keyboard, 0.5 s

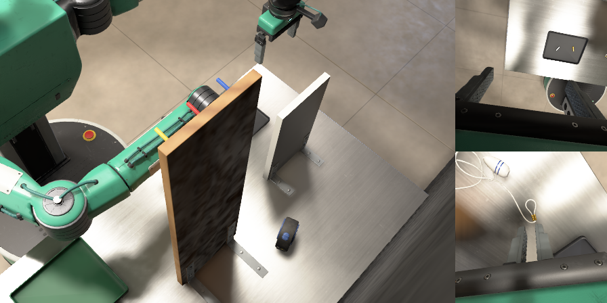R -5 1176 639, -1 100 0, -21 0 98, 14. L 161 996 842, 0 100 0, -69 0 -72, 110. Camera 1226, 4 88 48, 100 -4 0

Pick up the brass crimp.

R> d1 f2 w3 q1
